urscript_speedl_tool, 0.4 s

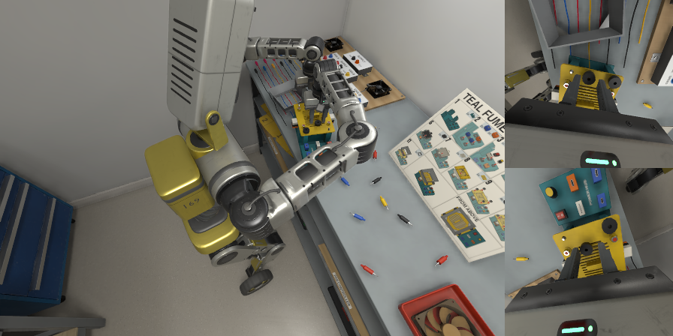R 179 670 648, 0 100 0, -100 0 1, 34. L 161 670 772, 0 100 1, 100 0 7, 31. Base. Camera 1640, -9 83 55, 99 10 0

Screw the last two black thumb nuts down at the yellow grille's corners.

speedl(in_tool([-0.007, -0.014, 0.000, -0.01, 0.00, -0.16]), a=5) # right
rq_move(176) # right
speedl(in_tool([0.000, 0.000, 0.000, 0.00, 0.00, 0.00]), a=5) # left
rq_move(182) # left
set_base([0.000, 0.000, 0.000])
